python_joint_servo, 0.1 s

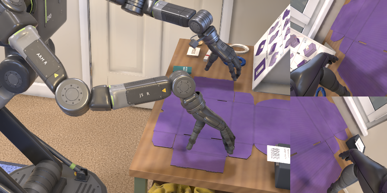R joints 52 23 -39 66 28 -66 3, 663 -243 810, 0 -23 -97, 96 28 -7, 96, tips 15 -12 123, 21 106 124, 4 106 125, -13 107 122, -28 104 102. L joints 59 31 -56 67 39 -61 12, 660 254 810, -1 24 -97, -96 27 7, 96, tips 15 12 123, 21 -106 124, 4 -106 125, -13 -107 122, -28 -104 102. Torso joints 290. Base. Camera 705 -1428 1662, -17 85 -50, 98 21 2
right.servo_j([0.910, 0.402, -0.672, 1.157, 0.487, -1.161, 0.054])
right.gripper.move(0.096)
right.move_thumb(0.015, -0.012, 0.123)
right.move_index(0.021, 0.106, 0.124)
right.move_middle(0.004, 0.106, 0.125)
right.move_ring(-0.013, 0.107, 0.122)
right.move_little(-0.028, 0.104, 0.102)
left.servo_j([1.034, 0.533, -0.984, 1.169, 0.678, -1.064, 0.203])
left.gripper.move(0.096)
left.move_thumb(0.015, 0.012, 0.123)
left.move_index(0.021, -0.106, 0.124)
left.move_middle(0.004, -0.106, 0.125)
left.move_ring(-0.013, -0.107, 0.122)
left.move_little(-0.028, -0.104, 0.102)
torso.move(0.290)
base.move(0.000, 0.000, 0.000)

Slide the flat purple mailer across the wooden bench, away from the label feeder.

right.servo_j([0.936, 0.364, -0.677, 1.037, 0.488, -1.090, 0.016])
left.servo_j([1.044, 0.477, -0.990, 1.060, 0.674, -1.009, 0.171])
